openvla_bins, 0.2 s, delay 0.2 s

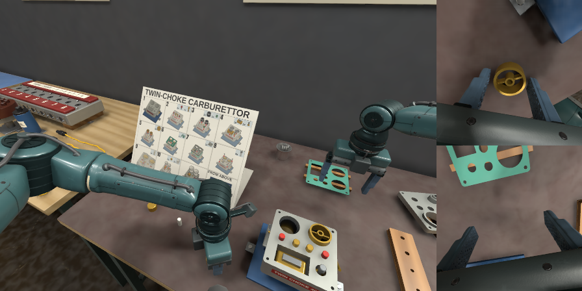R 346 103 547, -1 79 61, 91 26 -33, 96. L -9 264 471, 0 80 60, 22 59 -78, 54. Base. Head 0 37. Camera 517, 0 -80 -60

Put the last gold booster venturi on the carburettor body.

128 128 128 128 128 128 223 128 128 128 128 128 128 31 128 128 128 128 128
